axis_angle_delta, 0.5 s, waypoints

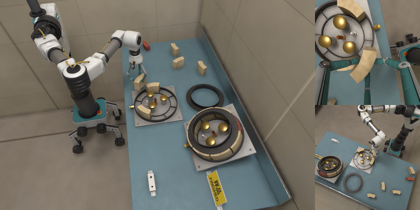R 484 -290 164, 0 1 -100, -67 74 1, 36, tips 0 -28 199, 20 10 198, -20 11 199. Base. Camera 465 -1252 1086, 8 62 -78, 98 -18 -4

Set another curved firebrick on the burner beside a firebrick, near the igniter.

position: -0.1 -1.7 -1.2; rotation: -0.36 -0.26 0.90 1.2; gripper: 2.1; thumb: 0.0 2.4 -0.7; index: -1.9 -1.9 -0.9; middle: 1.9 -1.9 -0.9
base: 0.0 0.0 0.0
